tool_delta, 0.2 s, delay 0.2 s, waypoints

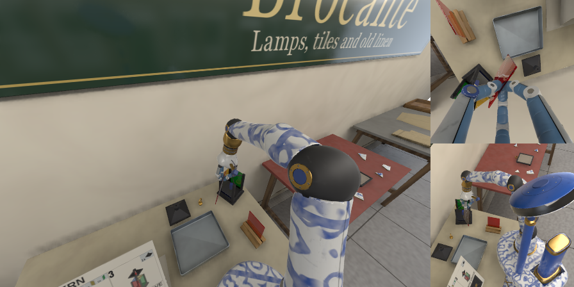R 35 513 446, -16 99 -7, -94 -13 31, 0, tips 0 -10 146, 6 4 146, -6 4 146. Base. Camera 826, 0 58 81, 100 0 0

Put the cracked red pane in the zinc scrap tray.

R557525545489508470499t500512494i488492492m512492492 B500500500
